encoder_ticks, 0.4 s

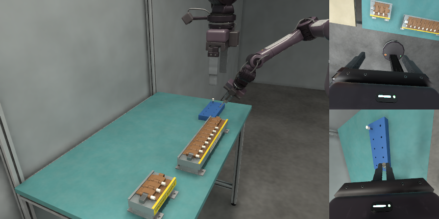R joints 74 72 -106 98 -33 -34 21, 537 -433 127, 52 -25 -82, -84 6 -54, 10. L joints -20 141 38 108 -79 46 139, 438 264 481, 0 0 -100, 0 -100 0, 110. Torso joints 887. Base. Camera 293 945 684, 38 -83 -41, -92 -40 -3
2889,2869,845,3158,1673,1663,2289,10,1816,3648,2483,3274,1149,2570,3628,110,887,0,0,2048

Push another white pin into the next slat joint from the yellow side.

2789,2880,910,3303,1744,1601,2762,0,1816,3647,2483,3275,1150,2569,3628,110,887,0,0,2048
